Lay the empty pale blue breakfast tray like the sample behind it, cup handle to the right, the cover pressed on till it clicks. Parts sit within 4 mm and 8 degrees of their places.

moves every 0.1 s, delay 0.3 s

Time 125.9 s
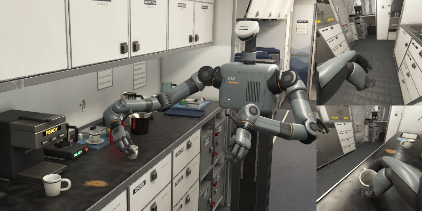C512 R473651707557582492486499401048t516515623i526579625m506580625r487540564e509614800 L575638632450587495489500599027t517475623i525432625m506431625r487460567e676626692

R504450520500518500500
R505455524500518499500r500501497
R506463529499518499500
R507478540499519500500
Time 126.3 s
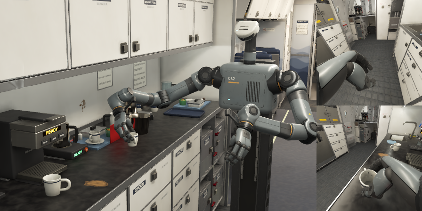C512 R474633713553582480466500406048t516514623i526578625m506579625r487540560e510610817 L575638633450587495489500599027t517475623i525432625m506431625r487460567e676626692

R509492550500518500500r500501498
R510499555500517499500
R509500553500517499500
R507501542500514499500
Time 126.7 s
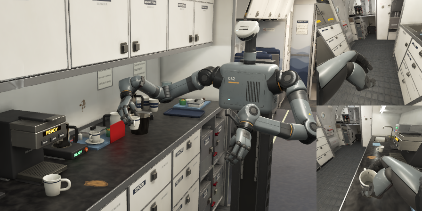C512 R476620727545582466441499420048t516514623i526578625m506579625r487541558e519610837 L575638632450587495489499599027t517475623i525432625m506431625r487460567e676626692

R505501530501509499500
R502501516501504499500
hold
R500501500500500500500
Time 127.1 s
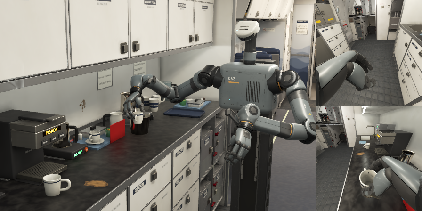C512 R479620747536582456424499435048t516514623i526578625m506579625r487542556e534614851 L575637633450587495489500599027t517475623i525432625m506431625r487460567e676626692

R500501499
hold
hold
B496500494
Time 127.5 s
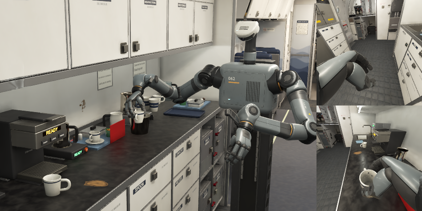C512 R479620749536582455422499437048t516514623i526578625m506579625r487542556e535614851 L575638632450587495489500599027t517475623i525432625m506431625r487460567e676626692

B490500482
B482501468
R501499505 L500497504 B475501456
R501499506 B469501447
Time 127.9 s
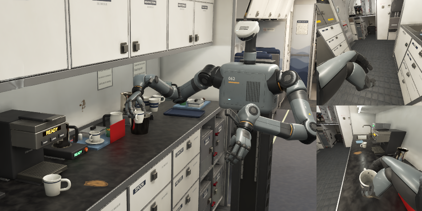C512 R479620751535582455422500438048t516514623i526578625m506579625r487542556e537614855 L574638633450587496490499600027t517475623i525432625m506431625r487460567e675626693

R501499504 L500498503 B464502440
R501498501 B459502432
R501498501 B456503426
B455503424
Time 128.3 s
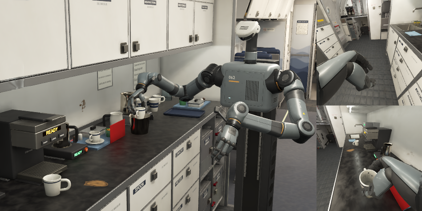C512 R481620783529582451414499449048t516514623i526578625m506579625r487542556e555614879 L558638653450587502504500600027t517475623i525432625m506431625r487460567e666626698

L501499502 B455503422
R501500500 B456503425
B457503427
B461503433
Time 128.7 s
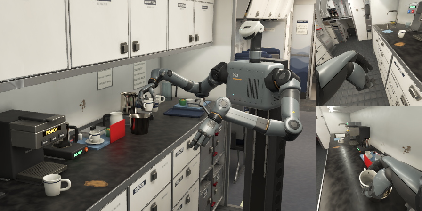C512 R494620832517582445405499469048t516514623i526578625m506579625r487542556e588614909 L540638688452587513526500596027t517475623i525432625m506431625r487460567e655626708

B465502442
R500499498 L500500498 B471502452
B477501463
R498500497 L499501497 B484501474
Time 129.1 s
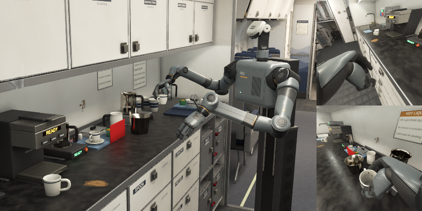C512 R516620875505582443400499491048t516514623i526578625m506579625r487542556e623614929 L531637725456587523546500589027t517475623i525432625m506431625r487460567e647626719

L499501497 B492501487
R497500497 L500502497 B500501491
L499502497 B510500483
R498501499 L498502499 B520500464
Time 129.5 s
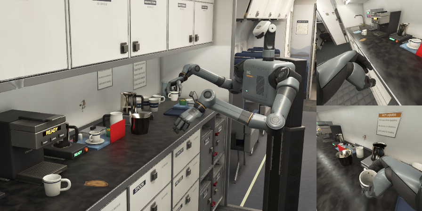C512 R531620893499582443400499500048t516514623i526578625m506579625r487542556e639614936 L530637742458587527555500584027t517475623i525432625m506431625r487460567e646626724

L497501501 B528499445
R498502502 L496501503 B534498432
R499501503 B538498427
B540497427
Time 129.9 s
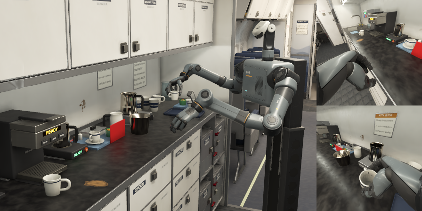C512 R529620898496582443400499506048t516514623i526578625m506579625r487542556e640614935 L521637747460586530560500580027t517475623i525432625m506431625r487460567e631626723

L500500500 B538497431
B532498440
B524499456
L503498499 B515499473
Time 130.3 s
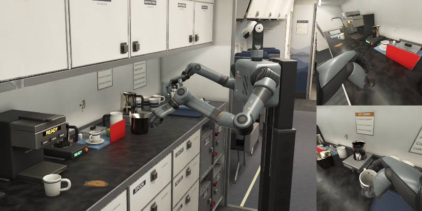C512 R531620922485582445403499526048t516514623i526578625m506579625r487542556e647614935 L492638775467587537575500567027t517475623i525432625m506431625r487460567e595626729

R503498498
R502498497 L503498496
hold
R500499499 L501500499
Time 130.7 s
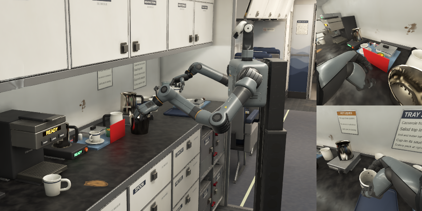C512 R534620935478582447407500537048t516514623i526578625m506579625r487542556e651614934 L478638794472587541582499557027t517475623i525432625m506431625r487460567e579626734

hold
hold
hold
hold
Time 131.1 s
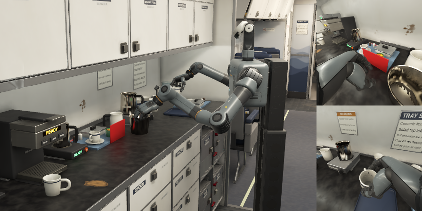C512 R534620933478582447407499537048t516514623i526578625m506579625r487542556e650614934 L479638793471587541582500558027t517475623i525432625m506431625r487460567e580626734

hold
hold
R503501507500505500500
R506502515500510500500
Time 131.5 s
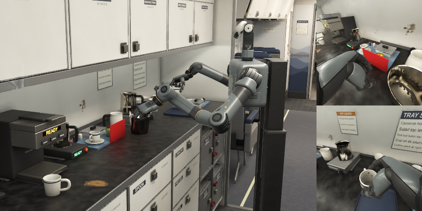C512 R534620933478582447407499537048t516514623i526578625m506579625r487542556e650614934 L479638793471587541582500558027t517475623i525432625m506431625r487460567e580626733

R510503522500514500500
R512504526500517500500
R512505528500519500500
R511505528500519500500
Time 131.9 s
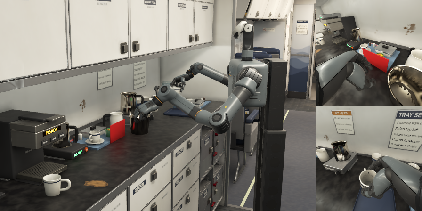C512 R535621938473582449411499546048t516514623i526578625m506579625r487542556e653615932 L479638793471587541582500558027t517475623i525432625m506431625r487460567e580626734

R511505528501519500500
R512505528501519500500
R512505527500519500500
R512504527500519500500
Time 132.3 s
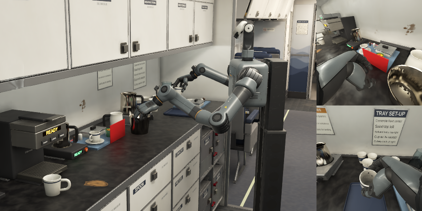C512 R539623950461582458427499568048t516514623i526578625m506579625r487542556e658617928 L479638793471587541582500558027t517475623i525432625m506431625r487460567e580626734

R511505527501519500500
R511505528501519500500
R511505528500519500500
R510505527500519500500
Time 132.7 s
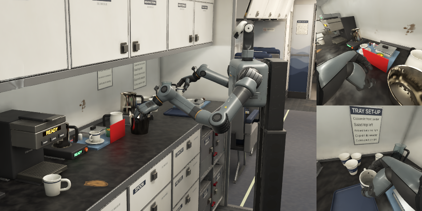C512 R544625963450582471449499586048t516514623i526578625m506579625r487542556e659620924 L479638793471587541582500558027t517475623i525432625m506431625r487460567e580626734

R510505527500519500500e494506498
R511505527501519500500e493505500
R510505527501519500500e491506500
R510506527500519500500e488506501
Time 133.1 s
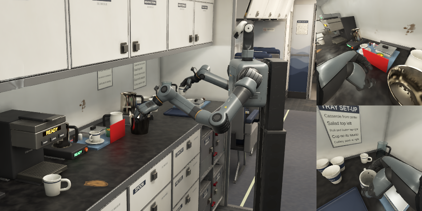C512 R548627975444582487475499597048t516514623i526578625m506579625r487542556e657624922 L479638793471587541582500558027t517475623i525432625m506431625r487460567e580626734

R510506527500519500500e487505502
R510505527501519500500e486505503
R509505527501520500500e484504504
R509506527500520500500
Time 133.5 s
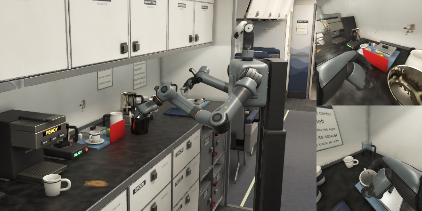C512 R552629988443582503503499600048t516514623i526578625m506579625r487542556e653626923 L479638793471587541582500558027t517475623i525432625m506431625r487460567e580626734

R509506527500519499500
R510507527500519499500
R509507527501519500500
R509508527501519500500
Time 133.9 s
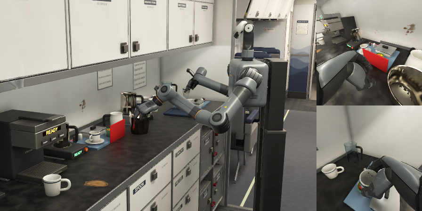C512 R556632999446582519532499595048t516514623i526578625m506579625r487542556e646628924 L479638793471587541582500558027t517475623i525432625m506431625r487460567e580626734

R509509526500519500500e480498509
R508510525500519500500e479496509
R508511525501519500500e476496508
R508512525501519500500e475495508
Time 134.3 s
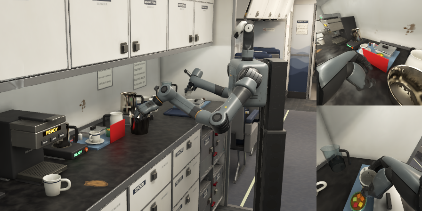C512 R560636999454582534557499582048t516514623i526578625m506579625r487542556e637628927 L479638793471587541582500558027t517475623i525432625m506431625r487460567e580626734

R508513524500519500500
R507514523500518500500
R506512518501514500500
R504508512501510499500
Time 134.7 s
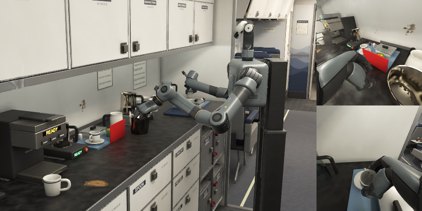C512 R564641999465582546578498563048t516514623i526578625m506579625r487542556e626626931 L479638793471587541582500558027t517475623i525432625m506431625r487460567e580626734

R503503506500506500500
R501500501500502500500
hold
hold
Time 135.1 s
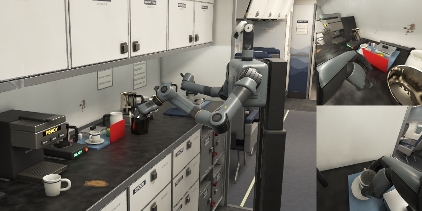C512 R566645999475582552588498547048t516514623i526578625m506579625r487542556e618623932 L479638793471587541582500558027t517475623i525432625m506431625r487460567e580626734

R500500500
hold
hold
hold
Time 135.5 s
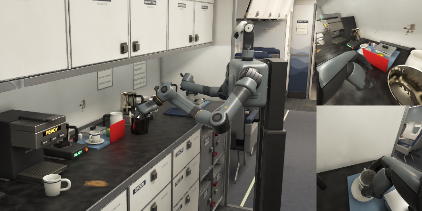C512 R567645999475582552589498546048t516514623i526578625m506579625r487542556e618624932 L479638793471587541582500558027t517475623i525432625m506431625r487460567e580626734

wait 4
R499500500
R499501502499499500500
R499502504
R500503505499499500500
R499503504498499499500
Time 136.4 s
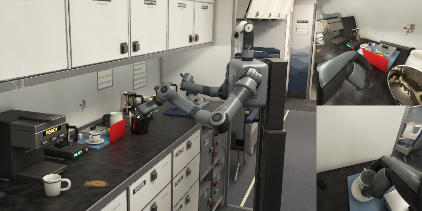C512 R566646999475582552589498546048t516514623i526578625m506579625r487542556e618623932 L479638793471587541582500558027t517475623i525432625m506431625r487460567e580626734

R499502504
R499502504499499500500
R500503504499499500500
R500503504499499500500
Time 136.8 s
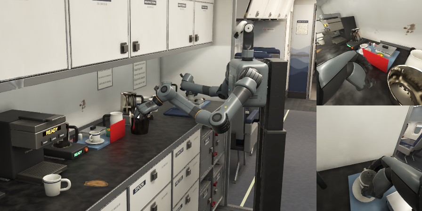C512 R566647999475583549588498548048t516514623i526578625m506579625r487542556e616622933 L479638793471587541582500558027t517475623i525432625m506431625r487460567e580626734

R500503503
R500504502499500500500
R499504500
R499503500
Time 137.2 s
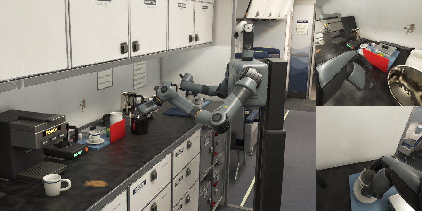C512 R565649999474584548587499549048t516514623i526578625m506579625r487542556e615621934 L479638793471587541582500558027t517475623i525432625m506431625r487460567e580626734

R500503500
R501503500
R501503499
R501504499
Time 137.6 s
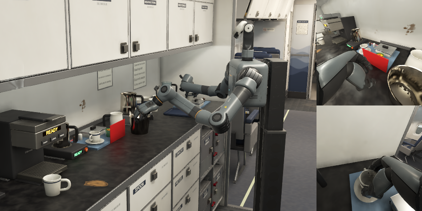C512 R565650999475585547587499549048t516514623i526578625m506579625r487542556e614621934 L479638793471587541582500558027t517475623i525432625m506431625r487460567e580626734

R500505500t500519497i500491498m500490497r500501500
R500499500
R500499500
hold
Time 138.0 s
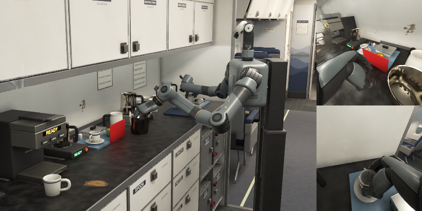C512 R565651999474584547587499549048t517514623i526578625m506579625r487542556e614621933 L479638792471587541582500558027t517475623i525432625m506431625r487460567e580626734

hold
hold
hold
Rt501510499i500495500m500495499
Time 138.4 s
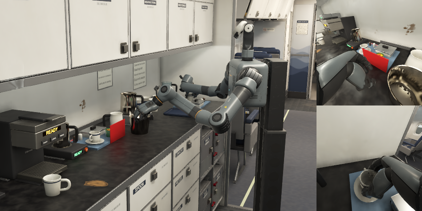C512 R565651999474585547587499549048t515514623i526578624m506579624r486543556e614621933 L479638793471587541582500558027t517475623i525432625m506431625r487460567e580626734

R500499500t500499500i500499500m500499500
Ri500501500m500501500
Rt500499500i500502500m500502500
Rt500499500i500503500m500502500
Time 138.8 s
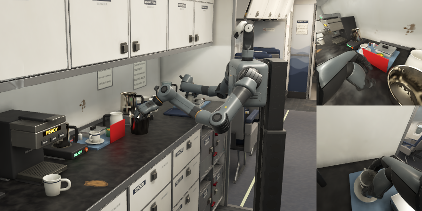C512 R565651999474585547587499549049t515513623i526578625m506580624r486543556e614621933 L479638793471587541582500558027t517475623i525432625m506431625r487460567e580626734

Rt500498500i500503500m500503500
Rt501493500i501507500m500507500r500499504
R500499499t501494500m500506500r500497506
R501494498t501496500r500497507
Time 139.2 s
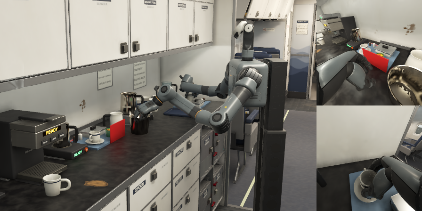C512 R565651999475585547587499549054t515511623i527581625m506582624r486543556e614621934 L479638793471587541582500558027t517475623i525432625m506431625r487460567e580626734

R503488496r500499505
R504477493i500501500r500500504
R505468489
R506461486r500500502
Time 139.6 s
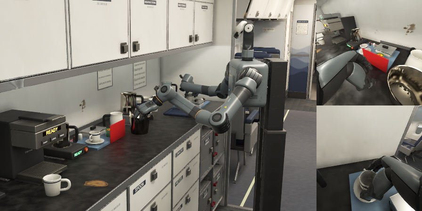C512 R566648999474584547587499549065t516506623i527587625m506588624r487540564e615622934 L479638793471587541582500558027t517475623i525432625m506431625r487460567e580626734

R507461483
R510473475e517505497
R514488468
R514497470
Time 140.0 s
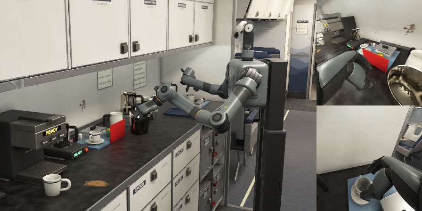C512 R568633999474584547587499549066t516505623i527588625m506588624r487540566e619622934 L479638793471587541582500558027t517475623i525432625m506431625r487460567e580626734

R510499477
R505501488
hold
R500501500
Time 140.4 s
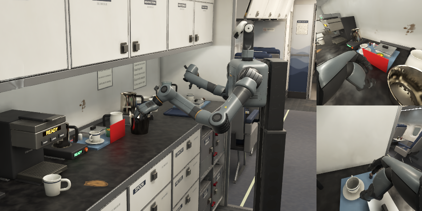C512 R574629999474584547587499549066t516505623i527588625m506588624r487540567e627627930 L479638793471587541582500558027t517475623i525432625m506431625r487460567e580626734

hold
hold
hold
hold
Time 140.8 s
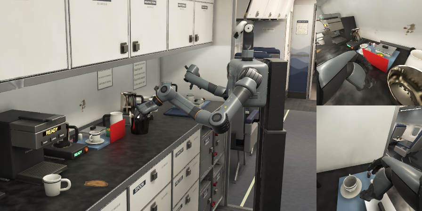C512 R574630999475585547587499549066t516505623i527588625m506588624r487540567e627627929 L479638793471587541582500558027t517475623i525432625m506431625r487460567e580626734

hold
hold
hold
hold
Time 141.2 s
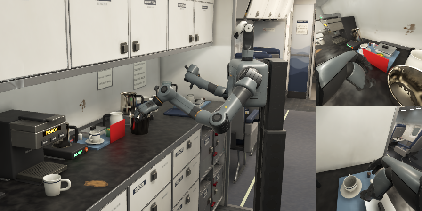C512 R574630999475585547587499549066t516505623i527588625m506588624r487540567e627627929 L479638793471587541582500558027t517475623i525432625m506431625r487460567e580626734

hold
hold
hold
hold
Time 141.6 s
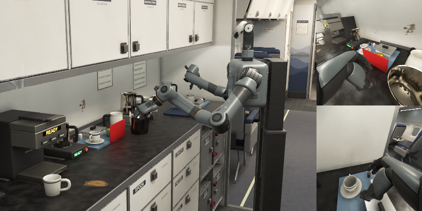C512 R574630999475585547587499549066t516505623i527588625m506588624r487540567e627627929 L479638793471587541582500558027t517475623i525432625m506431625r487460567e580626734

done
